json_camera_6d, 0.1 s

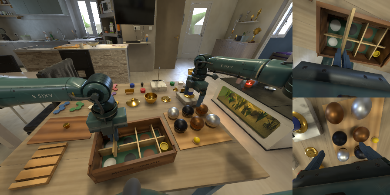R 264 4 583, 0 82 57, 23 55 -80, 110. L -118 148 370, 0 82 57, 97 -13 18, 5. Base. Camera 487, 0 -82 -57
{"right": {"position": [0.264, 0.004, 0.583], "rotation": [0.973, -0.133, 0.190, 0.232, 0.552, -0.801], "gripper": 0.110}, "left": {"position": [-0.118, 0.148, 0.370], "rotation": [-0.225, -0.553, 0.803, 0.974, -0.130, 0.183], "gripper": 0.005}, "base": [0.000, 0.000, 0.000]}

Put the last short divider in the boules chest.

{"right": {"position": [0.264, 0.004, 0.583], "rotation": [0.972, -0.133, 0.191, 0.233, 0.551, -0.801], "gripper": 0.110}, "left": {"position": [-0.117, 0.165, 0.380], "rotation": [-0.226, -0.553, 0.802, 0.974, -0.131, 0.185], "gripper": 0.000}, "base": [0.000, 0.000, 0.000]}
